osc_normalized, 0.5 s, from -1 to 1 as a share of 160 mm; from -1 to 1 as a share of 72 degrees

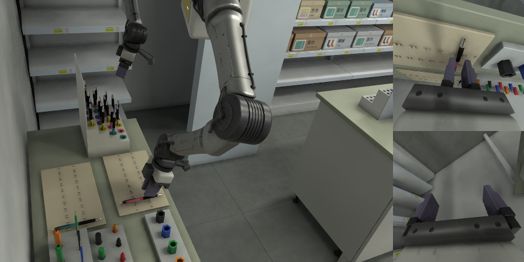R 303 -220 143, 31 -4 -95, 13 99 0, 94. L 197 400 47, 33 9 -94, -26 96 0, 17. Base. Camera 249 1186 871, -17 -79 -59, -98 12 12

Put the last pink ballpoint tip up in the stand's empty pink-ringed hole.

[0.000, 0.000, 0.000, 0.000, 0.000, 0.000, -1.00, 0.002, 0.000, -0.110, 0.000, 0.000, -0.003, 0.64, 0.000, 0.000, 0.000]
